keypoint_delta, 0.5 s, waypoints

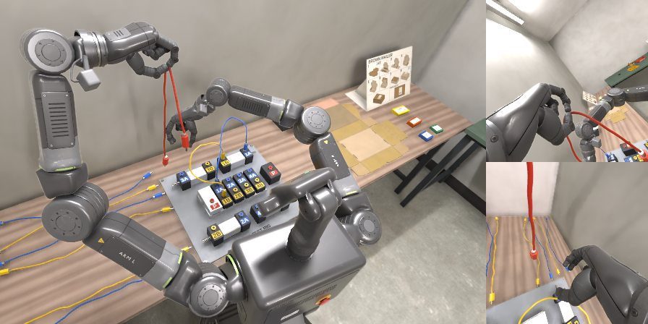R -139 723 685, -7 95 -30, -97 0 23, 45, tips 15 17 124, 23 77 125, 7 77 125, -10 40 66, -22 39 60. L -124 356 559, 53 76 38, -60 65 -46, 0, tips 20 -39 107, 23 -52 108, 7 -45 63, -10 -43 56, -22 -42 51. Base. Camera 1863, 7 76 64, 100 -10 0

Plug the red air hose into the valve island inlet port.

R498501499504499499495499501t500500500i500500500m500500500r500500499l501501500 L502498500501499501501499501t499491495i497507495m500501501r500501500l500500500 B500500500
